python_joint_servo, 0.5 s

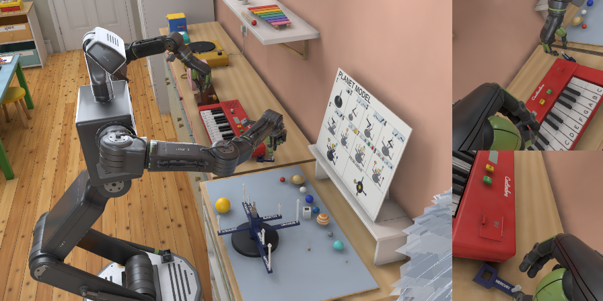R joints 77 8 -79 54 87 -55 -24, 606 51 830, 0 0 -100, 44 90 0, 26, tips 15 26 124, 23 67 125, 6 67 125, -10 40 66, -21 39 60. L joints 132 86 -109 125 95 -71 16, 390 313 1014, 0 0 -100, -91 42 0, 0, tips 15 -43 124, 24 -51 125, 5 -51 125, -10 -41 61, -22 -40 55. Torso joints 344. Base. Camera 134 -1364 1802, 17 82 -54, 97 -23 -5
right.servo_j([1.340, 0.136, -1.371, 0.937, 1.526, -0.962, -0.411])
right.gripper.move(0.026)
right.move_thumb(0.015, 0.026, 0.124)
right.move_index(0.023, 0.067, 0.125)
right.move_middle(0.006, 0.067, 0.125)
right.move_ring(-0.010, 0.040, 0.066)
right.move_little(-0.021, 0.039, 0.060)
left.servo_j([2.296, 1.504, -1.910, 2.179, 1.660, -1.234, 0.275])
left.gripper.move(0.000)
left.move_thumb(0.015, -0.043, 0.124)
left.move_index(0.024, -0.051, 0.125)
left.move_middle(0.005, -0.051, 0.125)
left.move_ring(-0.010, -0.041, 0.061)
left.move_little(-0.022, -0.040, 0.055)
torso.move(0.344)
base.move(0.000, 0.000, 0.000)

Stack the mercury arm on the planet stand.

right.servo_j([1.305, 0.139, -1.364, 0.928, 1.530, -0.945, -0.459])
right.move_ring(-0.010, 0.040, 0.065)
left.move_thumb(0.015, -0.045, 0.123)
left.move_index(0.024, -0.049, 0.125)
left.move_middle(0.006, -0.049, 0.124)
left.move_little(-0.021, -0.040, 0.054)
